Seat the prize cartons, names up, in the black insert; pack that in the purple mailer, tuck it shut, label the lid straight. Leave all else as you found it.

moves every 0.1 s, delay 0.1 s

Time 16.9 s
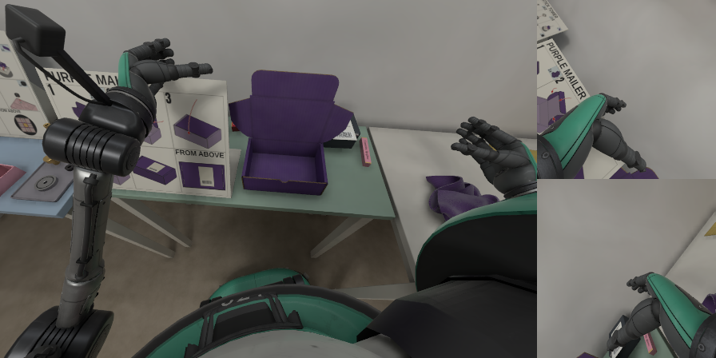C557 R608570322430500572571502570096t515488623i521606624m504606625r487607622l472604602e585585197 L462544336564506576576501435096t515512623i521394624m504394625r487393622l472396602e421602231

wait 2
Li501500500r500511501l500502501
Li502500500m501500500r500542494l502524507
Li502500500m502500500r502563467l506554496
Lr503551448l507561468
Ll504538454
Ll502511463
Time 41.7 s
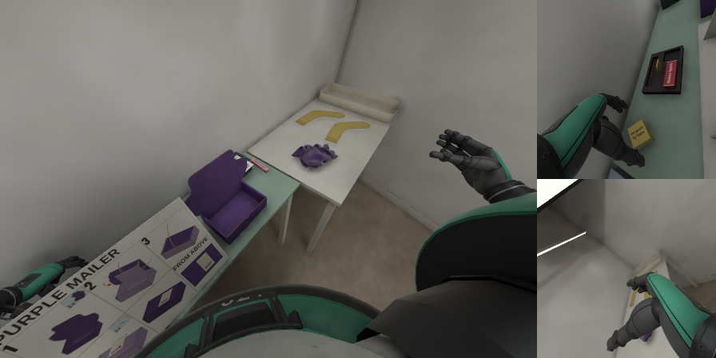C550 R605574336430500572572501570096t515488623i521606624m504606625r487607622l472604602e574602219 L346666275500600501505501400091t515506625i524401626m506400625r490460566l478461559e376559201

hold
hold
hold
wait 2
L501506499t500496500i500505500m500505500
L502512498
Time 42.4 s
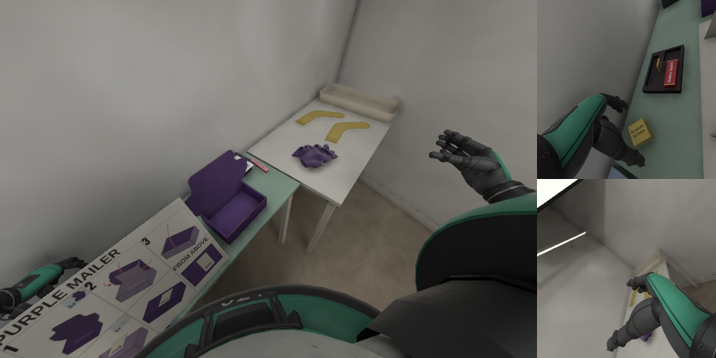C550 R605575336430500572572501570096t515488623i521606624m504606625r487607622l472604602e574602219 L346666275500600501505501400090t515506625i524401626m506401625r490460566l478461559e376559201

L503515499t500496500i500504500m500505500
L502515500t500497500i500504500m500505500
L501514500t500496500i500504500m500505500
L500511499i500504500m500505500
L500507500t500497500i500504500m500505500
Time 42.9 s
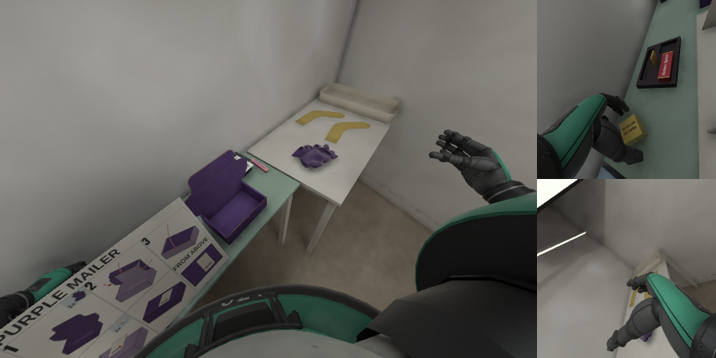C550 R605575336430500572572501570096t515488623i521606624m504606625r487607622l472604602e574602219 L347674275500600501505501400075t515499625i524409626m506409625r490460566l478461559e379567202

L500504500t500497500i500504500m500505500
Lt500497500i500504500m500505500
Lt500497500i500504500m500505500
Lt500497500i500504500m500505500
Lt500497500i500505500m500505500
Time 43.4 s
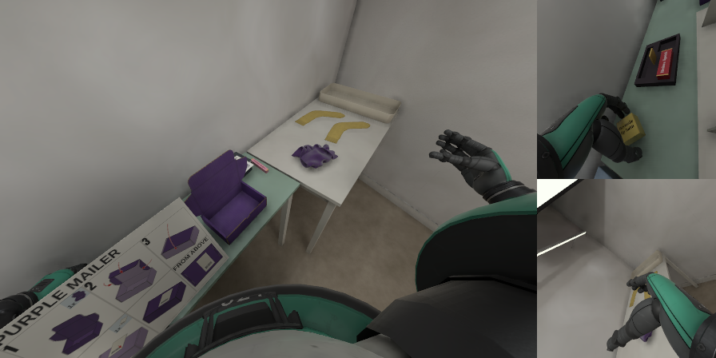C550 R605575336430500572572501570096t515488623i521606624m504606625r487607622l472604602e574602219 L347676274500600501505501400064t515495625i524415626m506417625r490460566l478461559e380569202

Lt500497500i500505500m500505500
L500500500t500497500i500505500m500505500
Lt500496500i500505500m500505500
Li500505500m500505500
Lt500496500i500505500m500505500
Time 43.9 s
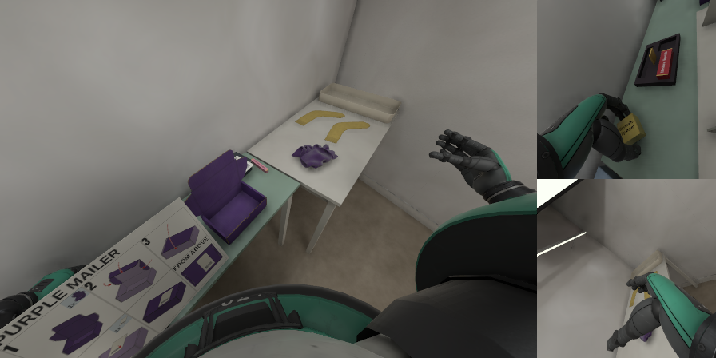C550 R605575336430500572572501570096t515488623i521606624m504606625r487607622l472604602e574602219 L347676274500600501505501400052t515490625i524423626m506424625r490460566l478461559e380569202

Lt500496500i500506500m500505500
Lt500495500i500506500m500505500
L500497500t500495500i500506500m500505500
L501488501t500499500i500506500m500501500
L503478505499502500500t500495499i500502499m500502499
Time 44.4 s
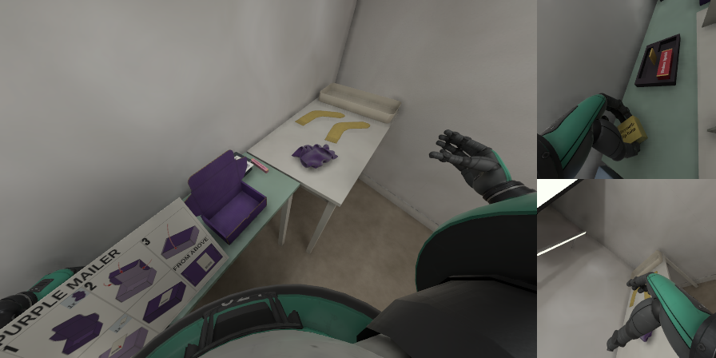C550 R605575336430500572572501570096t515488623i521606624m504606625r487607622l472604602e574602219 L347675274500600501505501400041t515487625i524430626m506431626r490460566l478461559e380568202

L514477516498507499500t500490499i499503499m500503499r500500498l501500499
L525481529498511498500t501485498i499504498m500505498r500500497l501499497
L531485537497514497500t501487498i499505499
L534487540497515497500t501486498i499507499m500507498r500500497l501500497
L535488540497516498500r500500497l500500498
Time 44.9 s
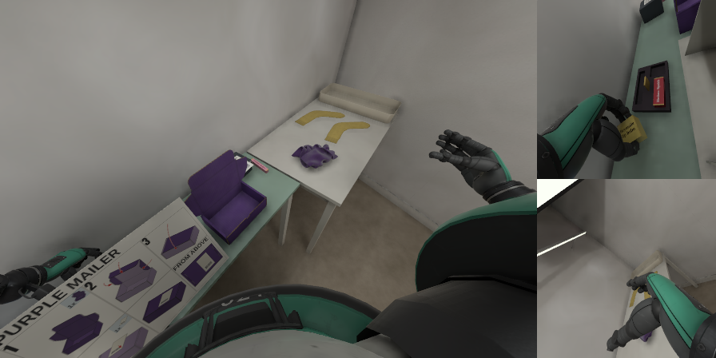C550 R605575336430500572572501570096t515488623i521606624m504606625r487607622l472604602e574602219 L358665288502600496487497401040t515485624i524430625m506430625r490460563l479460556e376561206

L536489539497516498500t501487499l500500498
L536491538498516498500r500500497l500500498
L537494536499517498500
L536498531500517499500r500499497l500499498
L534502525502515500500e508513522
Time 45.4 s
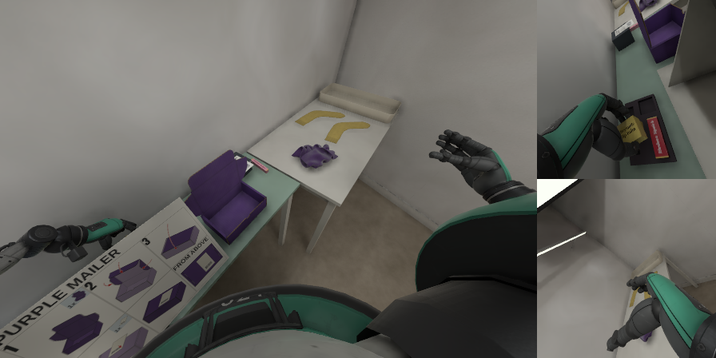C550 R605575336430500572572501570096t515488623i521606624m504606625r487607622l472604602e574602219 L378660308504600492457494410039t515485625i523431626m506431625r491460559l479460553e378570219

L531508517504514501500
L527512509505512502500r499499498l500499499
L520512503505509502500
L513510499505506501500
L506506498503503500500
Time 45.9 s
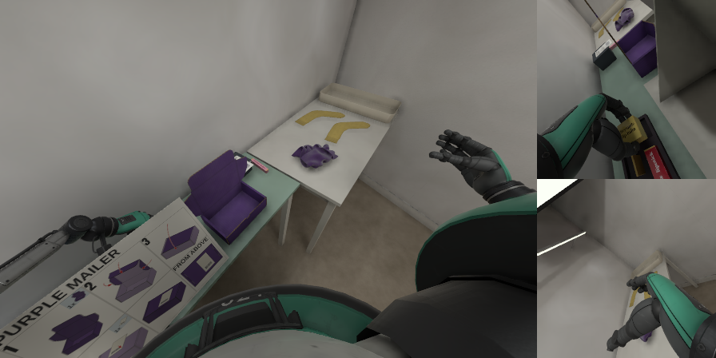C550 R605575335430500572572501570096t515488623i521606624m504606625r487607622l472604602e574602219 L392665315500600498438499422039t515485625i523431626m506431625r490458556l478459551e383576226

L502502499501501500500r500498499l500500499
hold
hold
L500500500
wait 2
L501501501497501500500
L501503502494501499500
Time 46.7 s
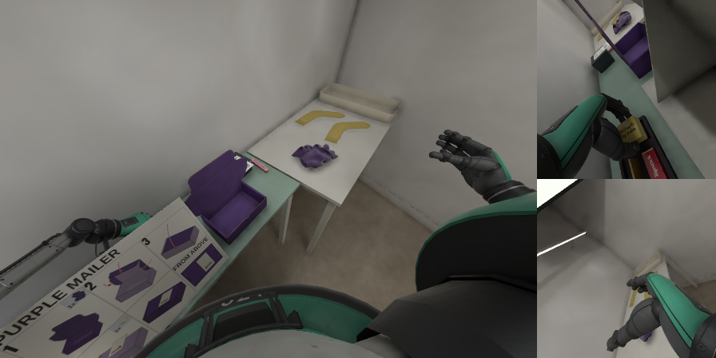C550 R605575336430500572572501570096t515488623i521606624m504606625r487607622l472604602e574602219 L393667314500600500437500423039t515485625i523431626m506431625r490457556l478458551e383578226

L501504503493501499500
L501505504492501499500
L501506503493501500500
L501508502494501500500
L501507501
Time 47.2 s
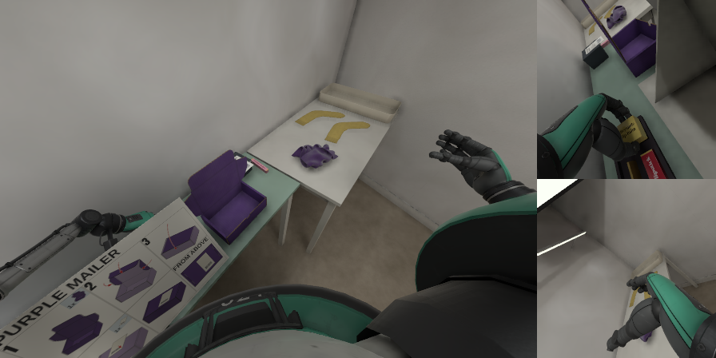C550 R605575335430500572572501570096t515488623i521606624m504606625r487607622l472604602e574602219 L393669315501599488435491424039t515485625i523431626m506431625r490457556l478458551e386579233

L500505501
L498503501
L497501502500500501500
L499501501503500505500
L502501499506500508500
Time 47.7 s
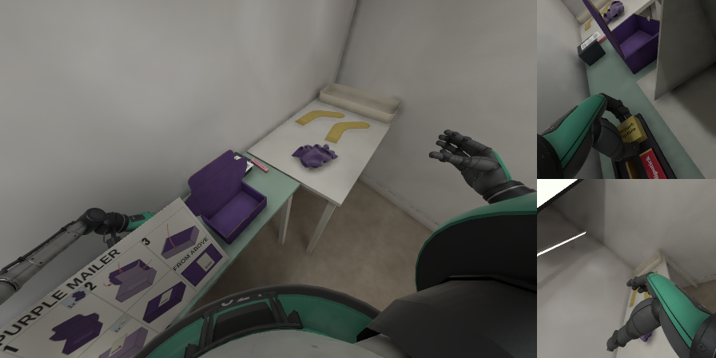C550 R605575336430500572572501570096t515488623i521606624m504606625r487607622l472604602e574602219 L393672316501599485435489425039t515485625i523431626m506431625r490457556l478458551e388581237

L504501500505500506500
L504500502503500501500
L502500501503500498500
L499500500505500496500
L498501498506501495500
